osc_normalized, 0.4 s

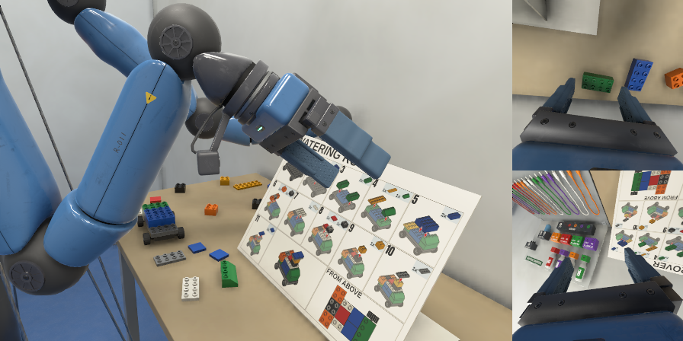R 551 -249 320, 81 -6 -58, -25 86 -44, 94. L 661 251 56, 0 0 -100, -43 90 0, 80. Base. Camera 432 -645 449, 4 95 -32, 100 -3 3

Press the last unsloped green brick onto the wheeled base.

[0.000, 0.000, 0.000, 0.000, 0.000, 0.000, -1.00, 0.012, 0.011, -0.179, -0.010, 0.010, 0.000, -0.69, 0.000, 0.000, 0.000]
